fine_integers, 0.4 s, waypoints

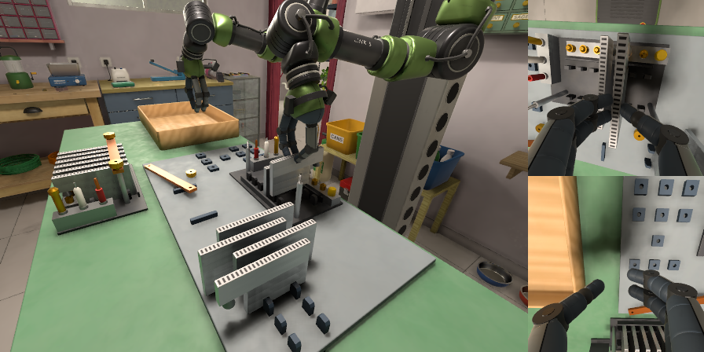R 556 -313 169, 0 0 -100, -12 99 0, 28, tips 0 -23 145, 12 22 146, -12 23 147. L 479 99 138, -5 -18 -98, 0 98 -18, 7, tips 0 12 145, 12 -11 146, -12 -11 146. Base. Camera 804 479 348, -48 -74 -47, -85 53 2
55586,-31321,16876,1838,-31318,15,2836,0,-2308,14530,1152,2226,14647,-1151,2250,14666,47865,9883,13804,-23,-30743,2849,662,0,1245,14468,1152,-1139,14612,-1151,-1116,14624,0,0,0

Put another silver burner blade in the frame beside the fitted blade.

55581,-31358,16877,1930,-31335,24,2818,0,-2233,14555,1151,2273,14650,-1152,2278,14661,47856,9805,12700,68,-30639,2783,0,0,23,13956,1152,-75,14206,-1152,-44,14134,2,24,6
